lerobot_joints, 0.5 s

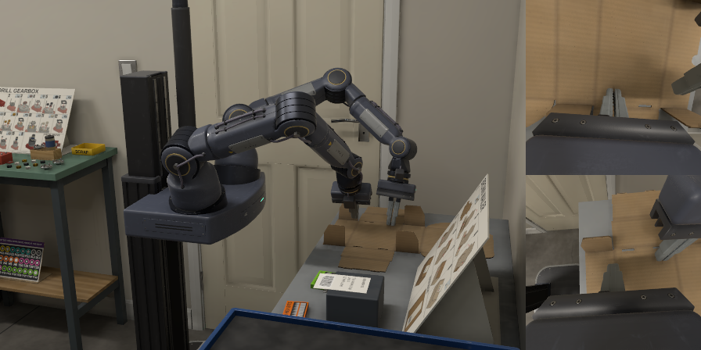R joints 0 68 33 95 -49 25 -33, 453 119 43, 2 54 -84, 100 0 2, 0. L joints 19 64 27 73 -33 55 -72, 558 148 17, -9 -31 -95, -100 -1 10, 3. Torso joints 540. Base. Camera 774 -1660 684, -31 91 -28, 95 32 -3
{"right_j1.pos": 0.1, "right_j2.pos": 67.9, "right_j3.pos": 33.0, "right_j4.pos": 94.7, "right_j5.pos": -48.9, "right_j6.pos": 25.0, "right_j7.pos": -32.5, "right_grip.pos": 0, "left_j1.pos": 19.1, "left_j2.pos": 64.0, "left_j3.pos": 26.9, "left_j4.pos": 73.5, "left_j5.pos": -32.8, "left_j6.pos": 55.5, "left_j7.pos": -72.0, "left_grip.pos": 2, "t1.pos": 540.3, "forward.pos": 0.0, "left.pos": 0.0, "turn_left.pos": 0.0}

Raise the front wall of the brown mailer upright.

{"right_j1.pos": -24.8, "right_j2.pos": 61.2, "right_j3.pos": 18.8, "right_j4.pos": 97.9, "right_j5.pos": -53.0, "right_j6.pos": 36.0, "right_j7.pos": -10.6, "right_grip.pos": 46, "left_j1.pos": 19.6, "left_j2.pos": 62.9, "left_j3.pos": 26.3, "left_j4.pos": 77.0, "left_j5.pos": -33.0, "left_j6.pos": 53.0, "left_j7.pos": -70.5, "left_grip.pos": 6, "t1.pos": 539.4, "forward.pos": 0.1, "left.pos": 0.0, "turn_left.pos": 0.0}
